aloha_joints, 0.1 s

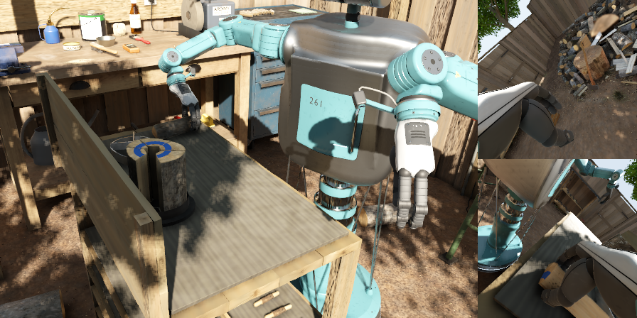R joints 104 121 -112 112 122 -71 -90, 229 -463 33, 1 4 -100, 33 94 4, 47, tips 15 15 124, 21 77 125, 4 77 125. L joints 98 52 -68 97 52 -99 62, 586 351 243, 3 8 -100, -87 -48 -7, 47, tips 16 -15 125, 21 -78 126, 4 -78 126. Torso joints 282. Base. Camera 1174 481 620, -69 -54 -48, -62 78 2
[1.705, 0.907, -1.187, 1.695, 0.902, -1.723, 1.088, 0.49, 0.016, -0.015, 0.125, 0.021, -0.078, 0.126, 0.004, -0.078, 0.126, 1.824, 2.110, -1.950, 1.958, 2.122, -1.246, -1.565, 0.49, 0.015, 0.015, 0.124, 0.021, 0.077, 0.125, 0.004, 0.077, 0.125, 0.282, 0.000, 0.000, 0.000]

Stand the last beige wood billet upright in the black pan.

[1.705, 0.906, -1.187, 1.694, 0.902, -1.723, 1.088, 0.50, 0.016, -0.015, 0.125, 0.021, -0.079, 0.126, 0.004, -0.078, 0.126, 1.814, 2.114, -1.823, 1.965, 2.154, -1.324, -1.503, 0.32, 0.015, 0.027, 0.122, 0.021, 0.071, 0.124, 0.004, 0.073, 0.125, 0.282, 0.000, 0.000, 0.000]
